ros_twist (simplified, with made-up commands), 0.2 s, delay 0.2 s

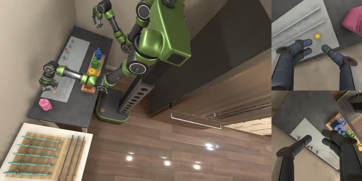R 419 -349 1152, 0 0 -100, -79 61 0, 22, tips 0 -20 146, 12 19 147, -12 19 147. L 593 254 947, -4 -5 -100, 52 85 -6, 21, tips 0 20 145, 12 -18 146, -12 -18 146. Base. Camera 213 655 2012, -24 -46 -85, -94 -13 33

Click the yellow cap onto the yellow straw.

right_twist: {linear: {x: 0.000, y: 0.000, z: 0.000}, angular: {x: 0.00, y: 0.00, z: 0.00}}
right_gripper: {position: 0.022}
right_thumb: {thumb_x: 0.000, thumb_y: 0.000, thumb_z: 0.000}
right_index: {index_x: 0.000, index_y: 0.000, index_z: 0.000}
right_middle: {middle_x: 0.000, middle_y: 0.000, middle_z: 0.000}
left_twist: {linear: {x: -0.001, y: 0.000, z: -0.008}, angular: {x: 0.00, y: 0.00, z: 0.00}}
left_gripper: {position: 0.021}
left_thumb: {thumb_x: 0.000, thumb_y: 0.000, thumb_z: 0.000}
left_index: {index_x: 0.000, index_y: 0.000, index_z: 0.000}
left_middle: {middle_x: 0.000, middle_y: 0.000, middle_z: 0.000}
cmd_vel: {linear: {x: 0.000, y: 0.000}, angular: {z: 0.00}}
